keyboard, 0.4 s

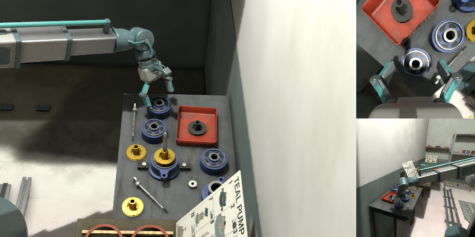R -14 1226 1224, 30 91 -30, -71 0 -70, 96. Base. Camera 1252, 3 73 68, 100 -4 0

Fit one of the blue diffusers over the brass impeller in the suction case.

> a1 f24 w1
